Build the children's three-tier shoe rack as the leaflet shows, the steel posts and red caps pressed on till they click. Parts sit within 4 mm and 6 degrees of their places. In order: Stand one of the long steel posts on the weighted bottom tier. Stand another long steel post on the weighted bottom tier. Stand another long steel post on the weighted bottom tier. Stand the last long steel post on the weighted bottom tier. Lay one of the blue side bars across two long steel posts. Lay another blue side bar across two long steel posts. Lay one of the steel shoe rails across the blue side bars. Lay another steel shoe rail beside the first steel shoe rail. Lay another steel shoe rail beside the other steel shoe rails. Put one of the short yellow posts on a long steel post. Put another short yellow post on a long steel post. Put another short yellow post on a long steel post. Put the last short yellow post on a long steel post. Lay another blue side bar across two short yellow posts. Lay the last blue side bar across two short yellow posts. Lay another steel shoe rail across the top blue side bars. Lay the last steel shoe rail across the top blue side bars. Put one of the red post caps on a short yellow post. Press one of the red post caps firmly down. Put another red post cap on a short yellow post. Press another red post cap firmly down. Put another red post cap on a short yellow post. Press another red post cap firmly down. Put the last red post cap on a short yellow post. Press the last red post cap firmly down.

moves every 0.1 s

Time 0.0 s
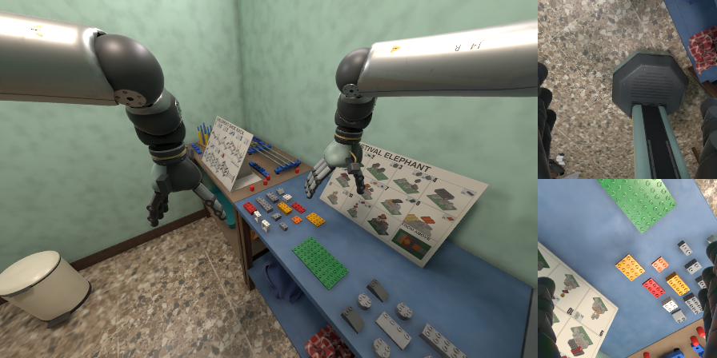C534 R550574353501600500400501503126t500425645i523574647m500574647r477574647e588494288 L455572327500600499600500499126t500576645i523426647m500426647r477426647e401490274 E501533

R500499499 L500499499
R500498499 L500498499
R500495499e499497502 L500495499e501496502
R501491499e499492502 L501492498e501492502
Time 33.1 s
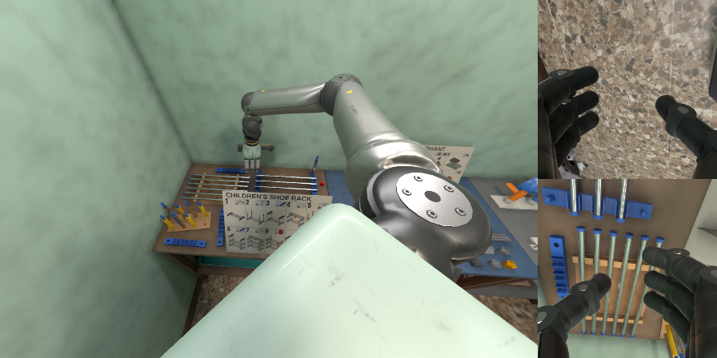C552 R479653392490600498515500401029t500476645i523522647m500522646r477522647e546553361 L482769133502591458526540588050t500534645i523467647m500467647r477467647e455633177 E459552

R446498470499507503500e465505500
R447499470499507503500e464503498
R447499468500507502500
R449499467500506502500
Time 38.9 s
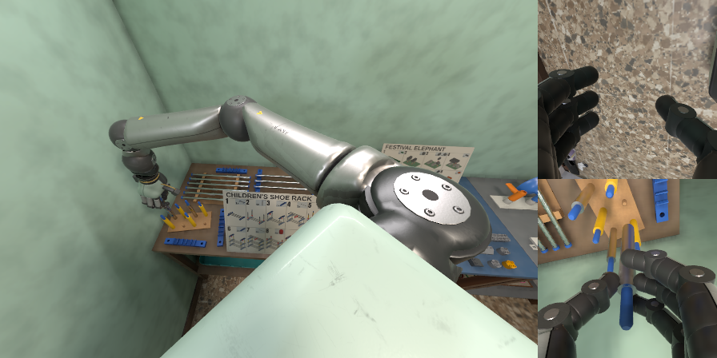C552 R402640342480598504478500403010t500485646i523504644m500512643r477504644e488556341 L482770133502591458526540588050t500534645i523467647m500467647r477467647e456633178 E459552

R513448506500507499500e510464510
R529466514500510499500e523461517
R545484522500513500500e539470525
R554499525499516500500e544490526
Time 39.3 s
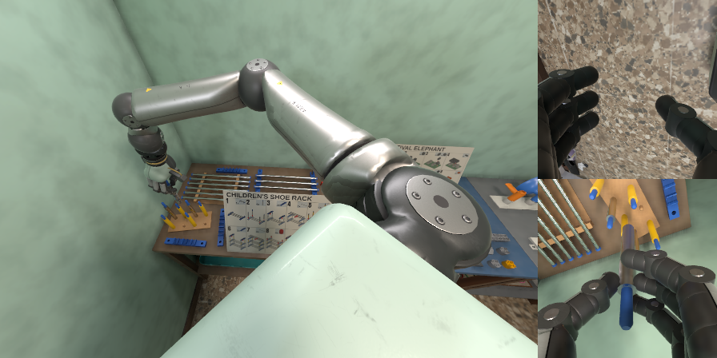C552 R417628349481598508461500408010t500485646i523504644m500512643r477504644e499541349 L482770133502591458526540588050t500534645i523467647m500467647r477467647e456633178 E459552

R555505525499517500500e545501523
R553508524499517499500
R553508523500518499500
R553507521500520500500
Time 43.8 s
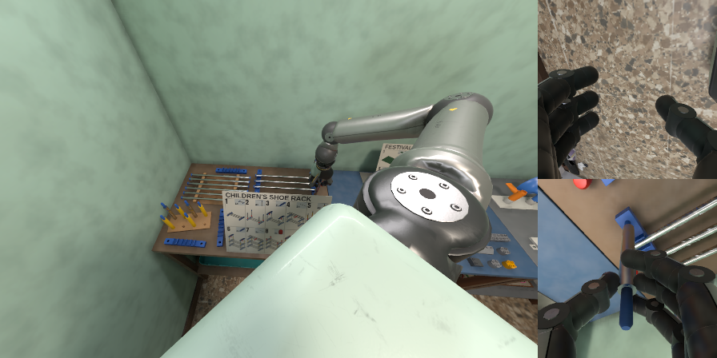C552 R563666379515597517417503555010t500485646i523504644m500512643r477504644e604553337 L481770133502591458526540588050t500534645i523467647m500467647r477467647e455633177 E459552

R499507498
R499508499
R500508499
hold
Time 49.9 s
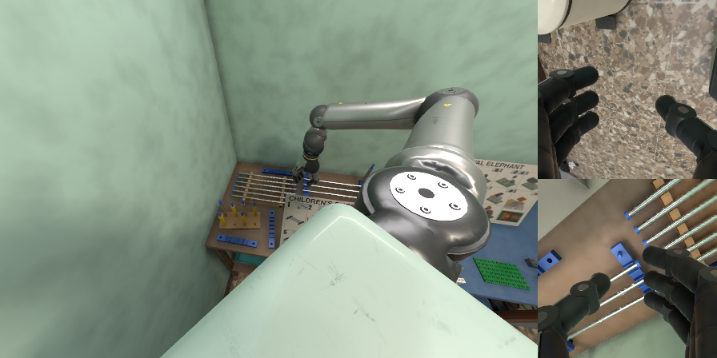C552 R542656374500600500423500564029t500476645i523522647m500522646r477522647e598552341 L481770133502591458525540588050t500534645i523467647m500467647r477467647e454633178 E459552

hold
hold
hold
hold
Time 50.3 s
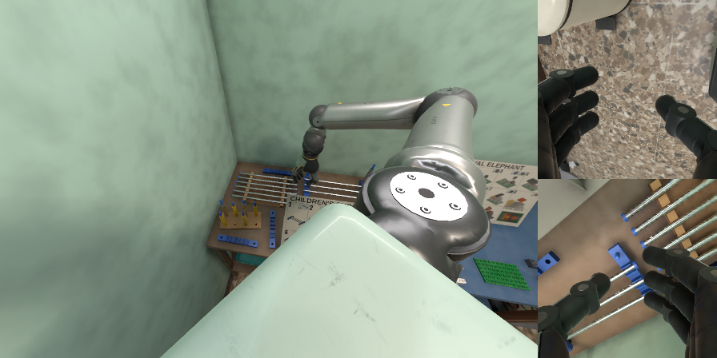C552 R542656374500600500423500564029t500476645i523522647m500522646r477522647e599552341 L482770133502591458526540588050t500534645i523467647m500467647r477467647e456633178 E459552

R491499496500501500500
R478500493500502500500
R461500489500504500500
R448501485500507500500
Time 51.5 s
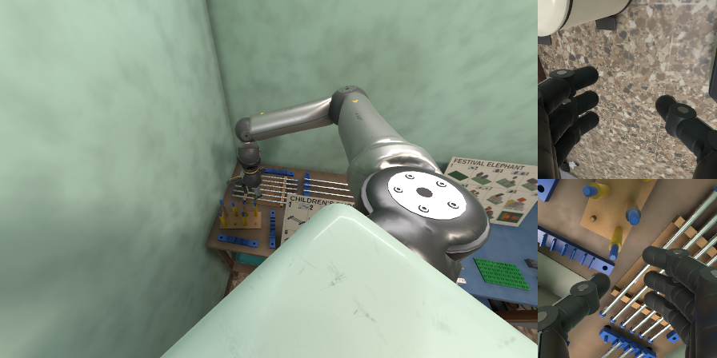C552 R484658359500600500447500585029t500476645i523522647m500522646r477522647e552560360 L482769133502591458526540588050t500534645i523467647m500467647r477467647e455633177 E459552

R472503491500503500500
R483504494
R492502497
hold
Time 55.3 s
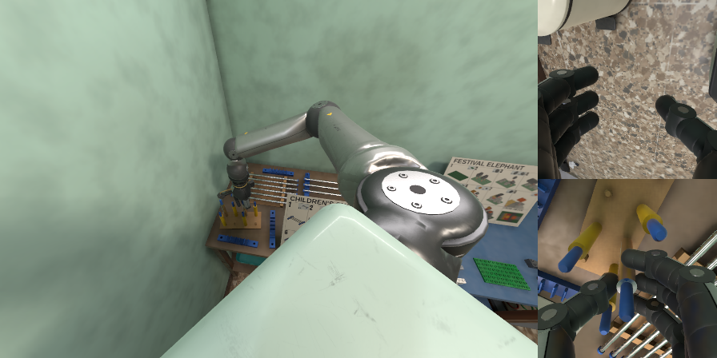C552 R475673356500600500449500586011t500485645i523504644m500513644r477504644e540569359 L482770133502591458526540588050t500534645i523467647m500467647r477467647e456633178 E459552

R503477500500501500500
R507475503500502500500
R517477512500503500500
R528483520500504500500e528487501
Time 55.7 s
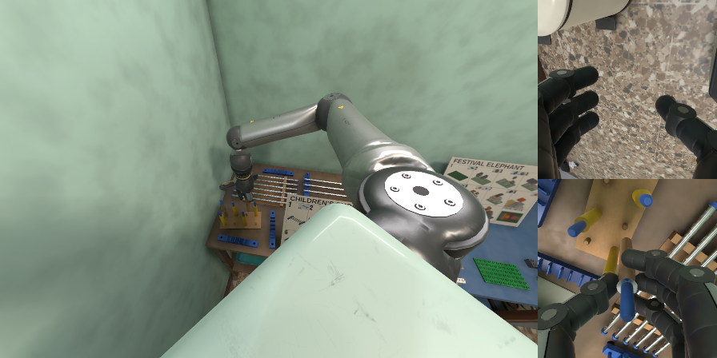C552 R481663360500600500452500588011t500485645i523504644m500513644r477504644e546564360 L482770133502591458526540588050t500534645i523467647m500467647r477467647e456633178 E459552

R538488527500507500500e536488499
R544493531500509500500e538490497
R546496533500510500500
R546497533500511500500
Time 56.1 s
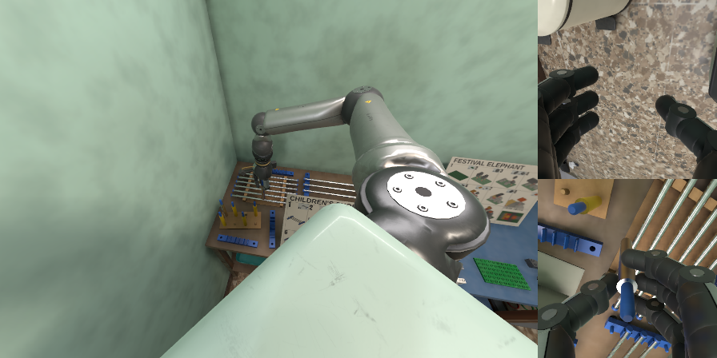C552 R499661374499600500465500594011t500485645i523504644m500513644r477504644e562559359 L481769133502591458526540588050t500534645i523467647m500467647r477467647e455633177 E459552

R545498533500512500500
R545499532500513500500
R545499532500513499500
R546499533500513499500e520494492
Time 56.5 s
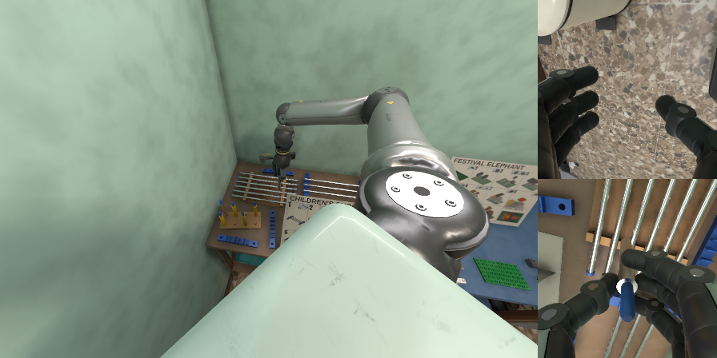C552 R519661388500600499484501599011t500485645i523504644m500513644r477504644e575558355 L481770133502591458526540588050t500534645i523467647m500467647r477467647e455633177 E459552

R546499533501513500500e518495493
R545499532501513500500e514496494
R545499532500512500500
R545498533500511500500
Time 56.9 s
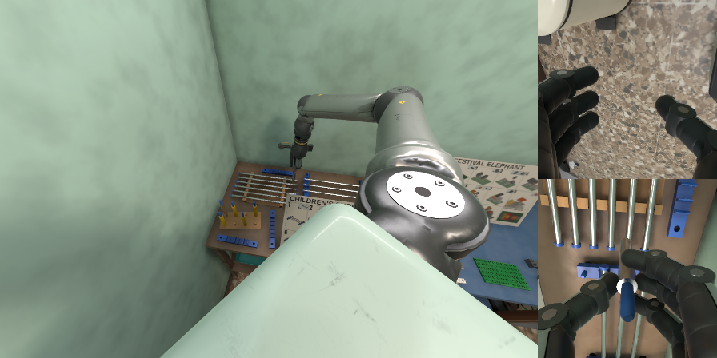C552 R540661403499600499503501600011t500485645i523504644m500513644r477504644e581556352 L481770133502591458526540588050t500534645i523467647m500467647r477467647e456633178 E459552

R542500530501510500500
R539500527501508500500
R534500523501506499500
R528501520501505499500
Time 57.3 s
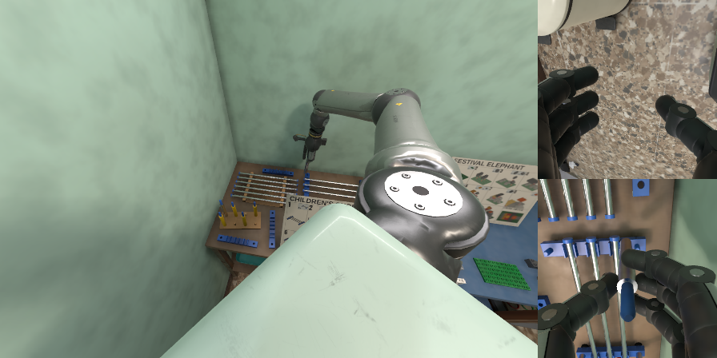C552 R556662415499600500515500599011t500485645i523504644m500513644r477504644e580558352 L481770133502591458526540588050t500534645i523467647m500467647r477467647e455633177 E459552

R520502514500503500500
R513502508500502500500
R506501503
hold
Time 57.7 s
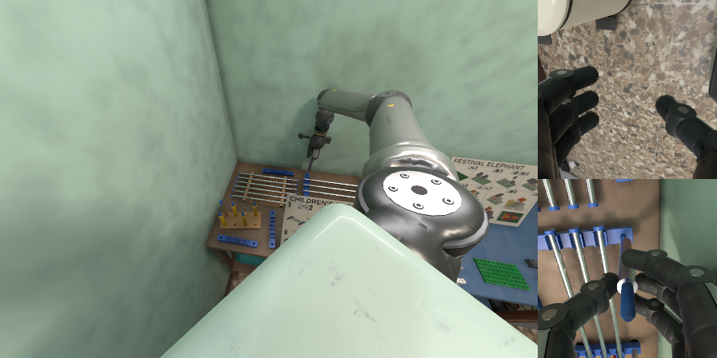C552 R561663419499600500517501598011t500485645i523504644m500513644r477504644e577559354 L481770133502591458526540588050t500534645i523467647m500467647r477467647e456633177 E459552

hold
hold
hold
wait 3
R498501496501500500500
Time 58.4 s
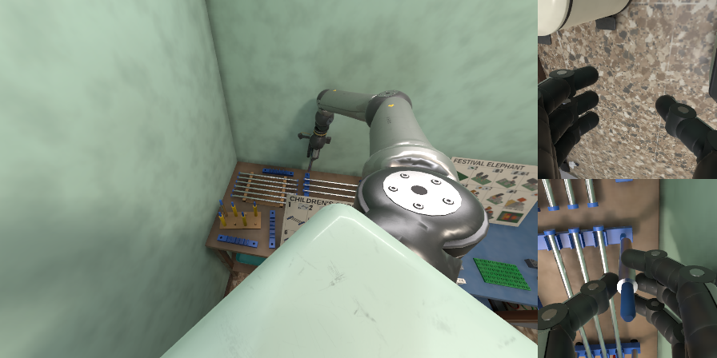C552 R561663419499600500517500599011t500485645i523504644m500513644r477504644e577559354 L481770133502591458526540588050t500534645i523467647m500467647r477467647e456633177 E459552

R497503494
R498504494501500500500
R499504496502500500500
R499504497
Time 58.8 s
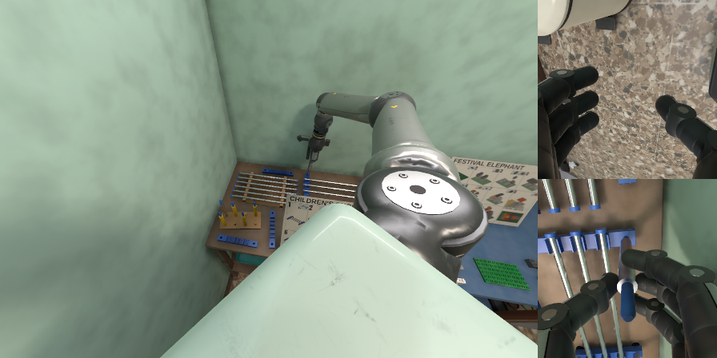C552 R560665417500600502517498599011t500485645i523504644m500513644r477504644e579560353 L481770133502591458526540588050t500534645i523467647m500467647r477467647e456633177 E459552

R499505498
R500506499
R500507499
R500508498
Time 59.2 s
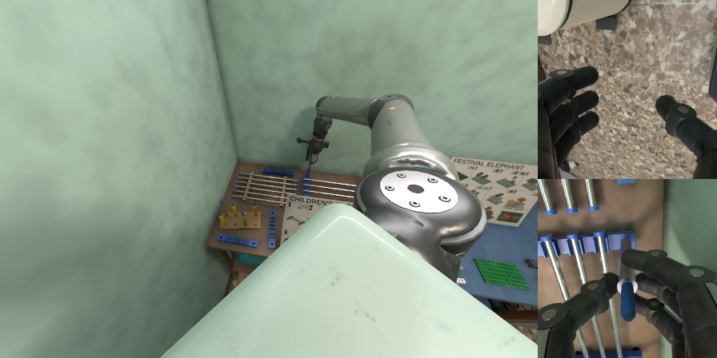C552 R560668417499600502517498599011t500485645i523504644m500513644r477504644e578561353 L481770133502591458526540588050t500534645i523467647m500467647r477467647e456633177 E459552

R500507498
R500503499
R500500499
hold
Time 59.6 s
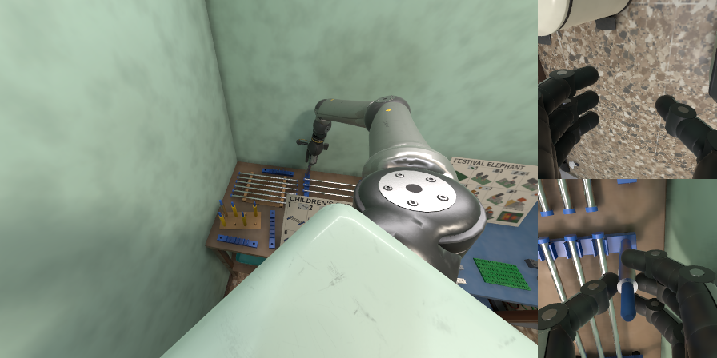C552 R560671417499600502517498599011t500485645i523504644m500513644r477504644e577562353 L481770133502591458526540588050t500534645i523467647m500467647r477467647e456633177 E459552

hold
Rt500499500m500489496
R500500498t500499500m500499500
R500506499499500500500i500501500m500501500r500501500
R500513499
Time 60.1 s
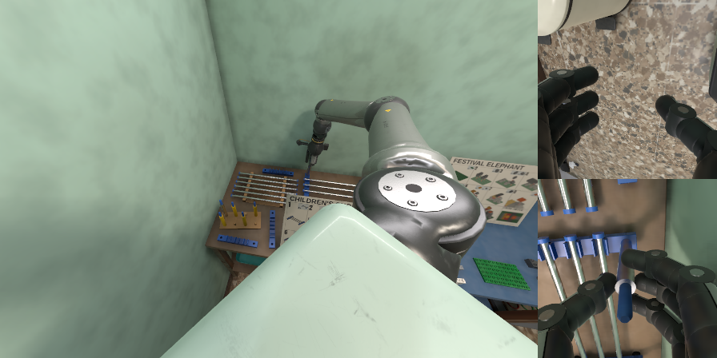C552 R560672417499600502517499599014t500482645i523504644m500514644r477504644e576563354 L481770133502591458526540588050t500534645i523467647m500467647r477467647e456633178 E459552

R499520499t500501500i500502500m500501500r500502500e486510505
R500523499499500499500t500500499i500502500m500501500r500502500e482512504 Le499500500
R500519499t500495499i500506500m500505500r500506500
R500513499t500491500i500513502m500510502r500513502
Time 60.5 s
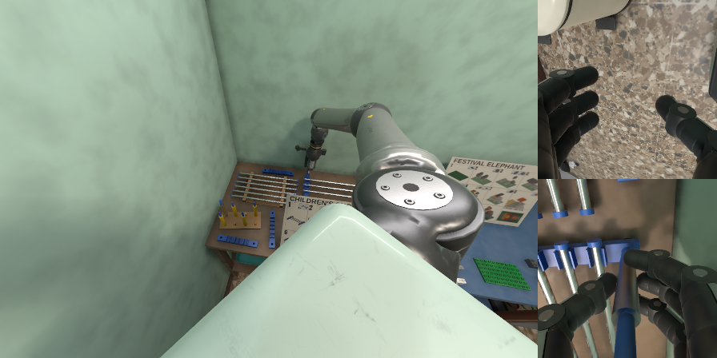C552 R560681417500600500517500599017t500482644i523507644m500516644r477507644e569568355 L481770133502591458526540588050t500534645i523467647m500467647r477467647e455633177 E459552

R500507499t500493500i500514502r500514502
R500505498t500497501
R500505498i500506501r500506501
R500507498m500500501
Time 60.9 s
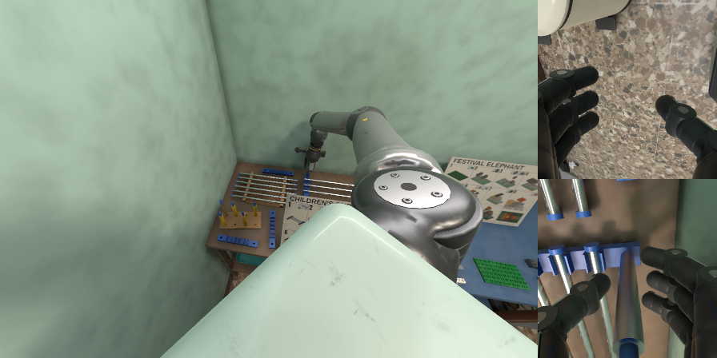C552 R560684418500600500517500599031t500476645i523520646m500525646r477520646e568571355 L481770133502591458526540588050t500534645i523467647m500467647r477467647e456633178 E459552

R500510498m500499501
R501513498m500498500
R501513498m500497500
R501513498
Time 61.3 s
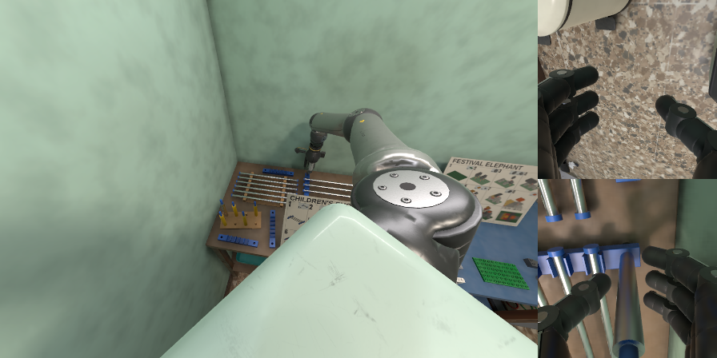C552 R560684419500600501518499598030t500476645i523521646m500523647r477521646e567572356 L482770134502591459526540588050t500534645i523467647m500467647r477467647e456633179 E459552

hold
hold
R502505498
R502495498
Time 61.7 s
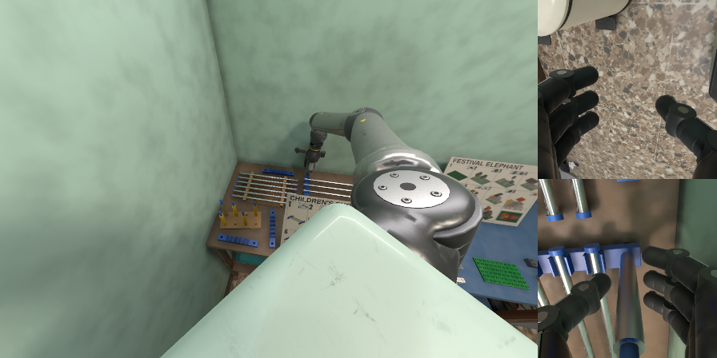C552 R560684418500600500517500599028t500476645i523521646m500522647r477521646e567571356 L482770133502591458526540588050t500534645i523467647m500467647r477467647e456633178 E459552

R501484499
R501473499
R500466498
R499464497
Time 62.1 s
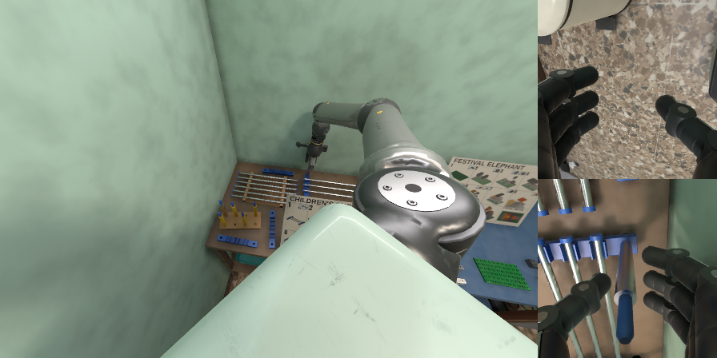C552 R560673417500600500517500599028t500476645i523521646m500522647r477521646e573565354 L481770133502591458526540588050t500534645i523467647m500467647r477467647e455633177 E459552

R499458498
R496453497500499500500
R482457489500494500500
R465465479500490500500e511483497
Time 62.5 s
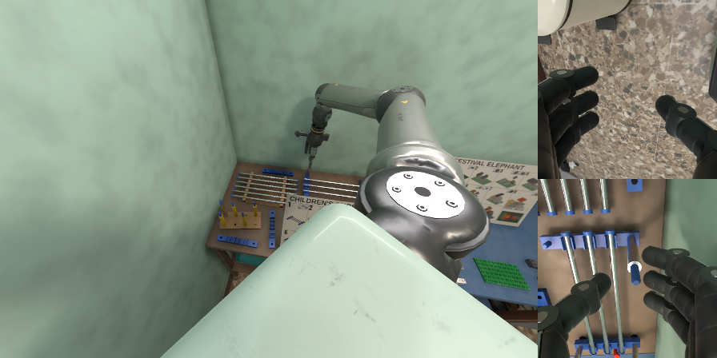C552 R554655414500600501511499599028t500476645i523521646m500522647r477521647e581556352 L481770133502591458526540588050t500534645i523467647m500467647r477467647e455633177 E459552

R454478472499486500500e502488500
R450489470499483500500
R448498469499481500500
R448502469500479500500
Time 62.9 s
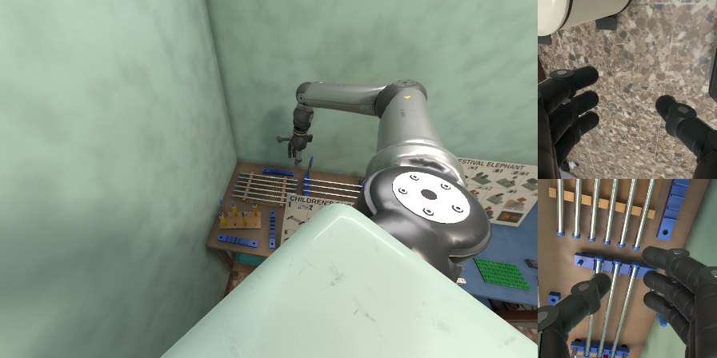C552 R533651402500600500485500599028t500476645i523521646m500522647r477521647e581553353 L481770133502591458526540588050t500534645i523467647m500467647r477467647e455633178 E459552

R448504469500477500500
R448503469500477500500
R448503469500476500500e474501509
R448504469500476501500e468501511
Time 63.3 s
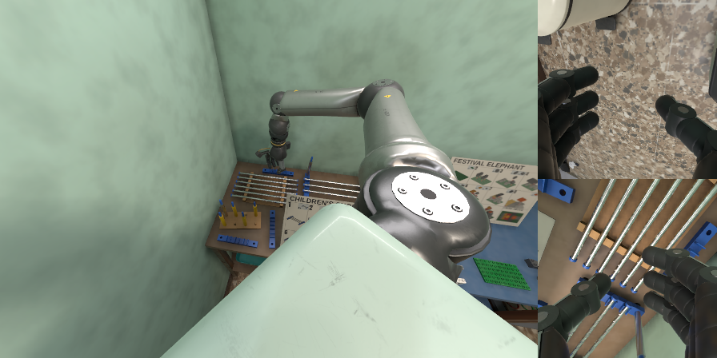C552 R509653389500600501450500587028t500476645i523521646m500522647r477521647e571554357 L481770133502591458526540588050t500534645i523467647m500467647r477467647e455633177 E459552

R448504469500476501500e467502509
R448504468500475500500
R449503469500476500500
R448503468499477500500
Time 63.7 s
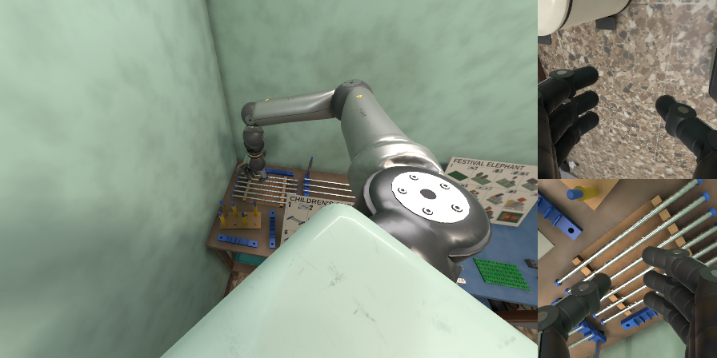C552 R487655376500600500422500563028t500476645i523521646m500522647r477521647e555556360 L482770133502591458526540588050t500534645i523467647m500467647r477467647e456633178 E459552

R448504469500478500500
R449504469500479500500e452501500
R451504470500482501500
R455504473500485501500
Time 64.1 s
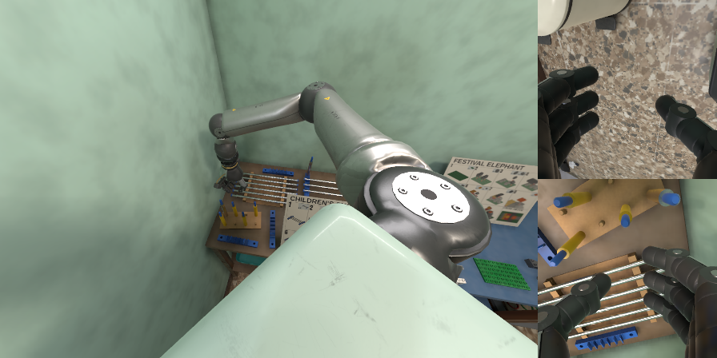C552 R465657364500600500407500537028t500476645i523521646m500522647r477521647e534557361 L482770133502591458526540588050t500534645i523467647m500467647r477467647e456633178 E459552

R461505476500488500500
R467505479500490500500
R476505484500494501500
R485505490500497501500
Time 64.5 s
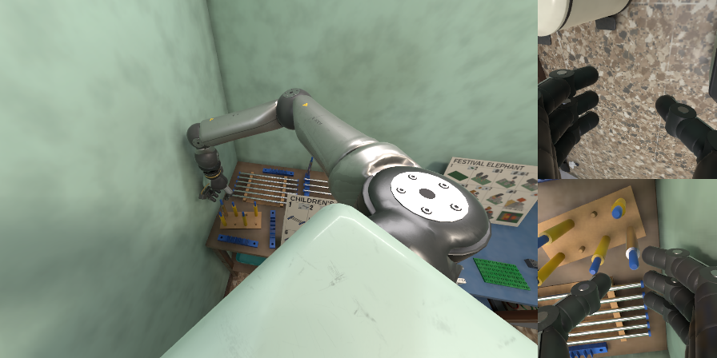C552 R452660356500600500403500525028t500476645i523521646m500522647r477521647e520560357 L482770133502591458526540588050t500534645i523467647m500467647r477467647e456633178 E459552

R494503495500498500500
hold
Ri500501500
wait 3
R501499500
hold
R501499500
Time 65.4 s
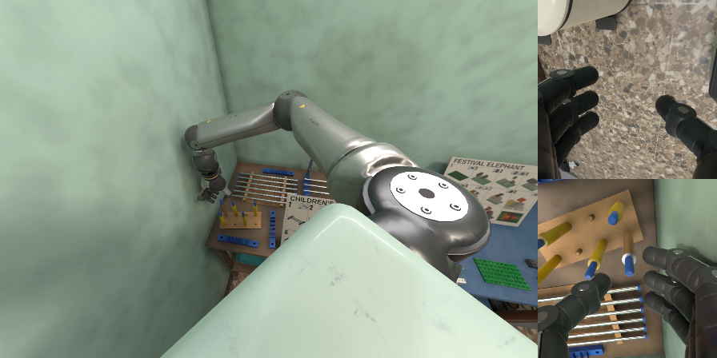C552 R451660356500600500403500524028t500476645i523522647m500522647r477521647e518561357 L482770133502591458526540588050t500534645i523467647m500467647r477467647e456633178 E459552

hold
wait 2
R501506500
R500513501
R500520500
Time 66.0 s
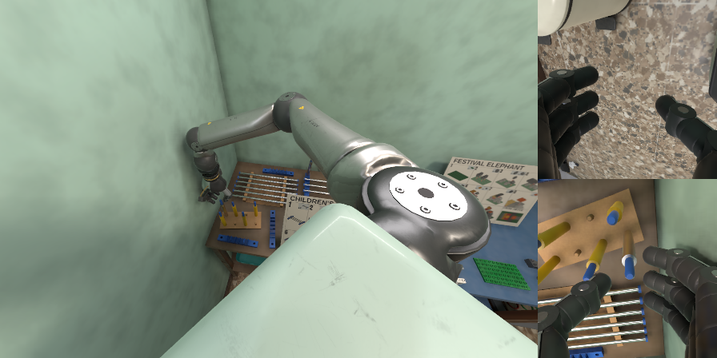C552 R450663356500600500403500524028t500476645i523522647m500522647r477521647e517562356 L482770133502591458526540588050t500534645i523467647m500467647r477467647e456633178 E459552

R500524499e495510496
R500522500
R500517500
R500513499
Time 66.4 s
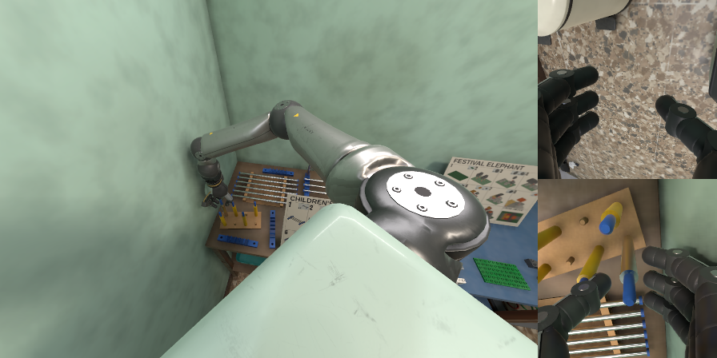C552 R451673356500600499403500524028t500476645i523521646m500522647r477521647e515567355 L482770133502591458526540588050t500534645i523467647m500467647r477467647e456633178 E459552

R500508499
R501504499
hold
Ri500501500
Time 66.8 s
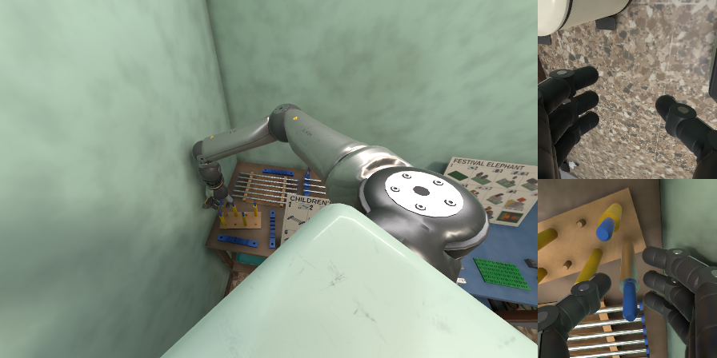C552 R451675356500600500403500524028t500476645i523522646m500522647r477521647e515568354 L482770133502591458526540588050t500534645i523467647m500467647r477467647e456633178 E459552

hold
Rt500507500i500499500m500491500r500492500
Ri500489500m500482494r500488499
Rm500482494r500488499
Ri500491499m500483492r500488497
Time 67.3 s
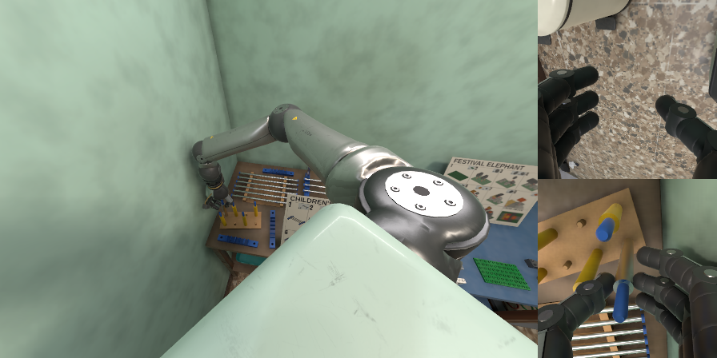C552 R451675356500600500403500524013t500480646i523515647m500511644r477512646e515568354 L482770133502591458526540588050t500534645i523467647m500467647r477467647e456633178 E459552

Rt500506498m500483491r500492498
Rt500510497m500483491
Rt500514496r500498500
Rt500518494m500484491
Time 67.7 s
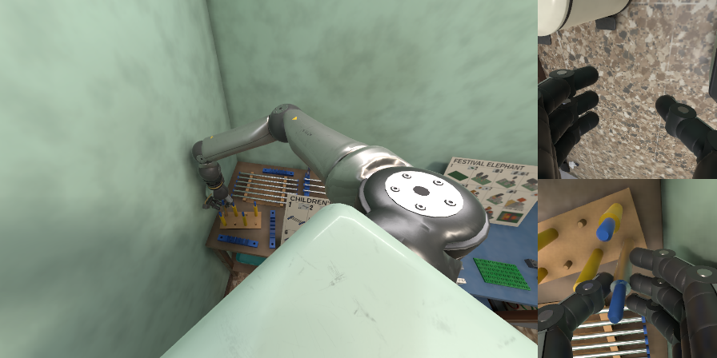C552 R451675356500600500403500524012t500480646i523511646m500509643r477504644e515568354 L482770133502591458526540588050t500534645i523467647m500467647r477467647e456633178 E459552

Rt500520492
Rt500522491m500483491
hold
hold
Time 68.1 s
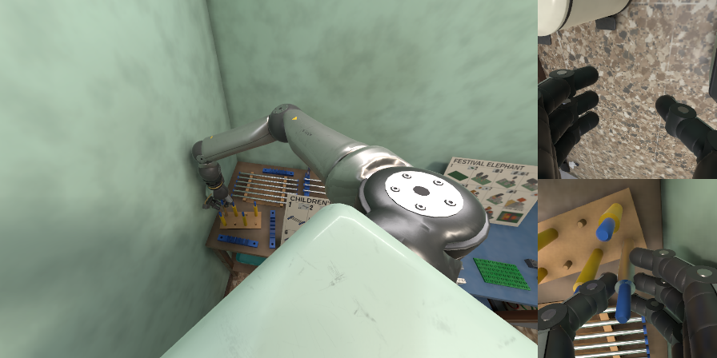C552 R451675356500600500403500524011t500484645i523511646m500512644r477504644e515568354 L482770133502591458526540588050t500534645i523467647m500467647r477467647e456633178 E459552

R500490499
R501481500
R505478505
R512479512
